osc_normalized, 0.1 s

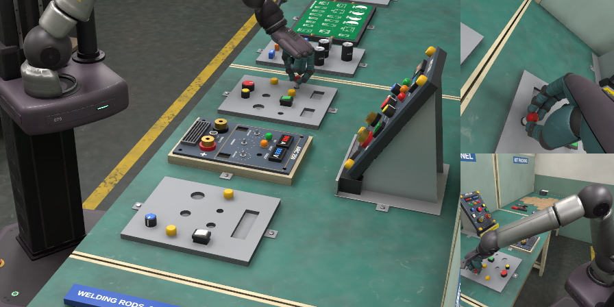R 373 530 42, 0 0 -100, 87 49 0, 8, tips 16 35 123, 23 60 125, 6 57 125, -10 40 62, -21 39 56. Base. Camera 1744 -600 870, -71 48 -51, 56 83 0

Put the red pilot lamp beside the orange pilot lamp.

[0.062, -0.072, 0.055, 0.000, -0.001, -0.072, 1.00, 0.000, 0.000, 0.000, 0.000, 0.000, 0.000, 0.000, 0.000, 0.000, 0.000, -0.001, -0.010, 0.000, 0.000, 0.000, 0.000, 0.000, 0.000]
